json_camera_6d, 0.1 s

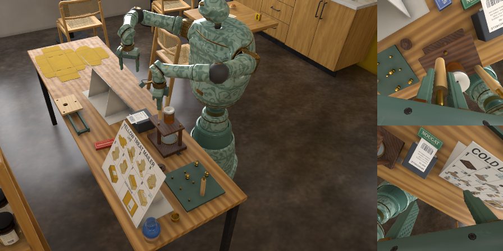R -327 -318 1804, -5 76 65, -98 -15 11, 79. L -145 -98 1640, -3 77 64, 13 -63 76, 21. Base. Camera 1292, 4 -76 -65
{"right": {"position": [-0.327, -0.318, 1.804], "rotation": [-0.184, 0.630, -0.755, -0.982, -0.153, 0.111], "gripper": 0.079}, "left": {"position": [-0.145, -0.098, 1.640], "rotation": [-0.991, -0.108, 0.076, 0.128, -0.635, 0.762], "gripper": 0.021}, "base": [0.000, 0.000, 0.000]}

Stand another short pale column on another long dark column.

{"right": {"position": [-0.327, -0.317, 1.804], "rotation": [-0.184, 0.630, -0.755, -0.982, -0.153, 0.112], "gripper": 0.079}, "left": {"position": [-0.155, -0.096, 1.658], "rotation": [-0.991, -0.114, 0.075, 0.130, -0.635, 0.761], "gripper": 0.015}, "base": [0.000, 0.000, 0.000]}
